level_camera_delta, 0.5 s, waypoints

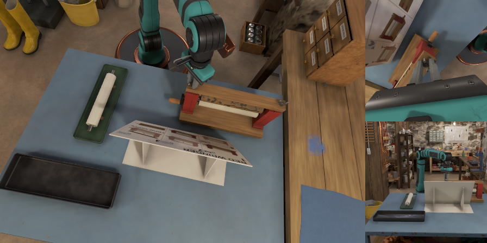R 96 590 385, 0 100 0, -61 0 79, 17. Camera 805, 9 93 36, 99 -10 0

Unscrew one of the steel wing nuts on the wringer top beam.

R499493500500500500533
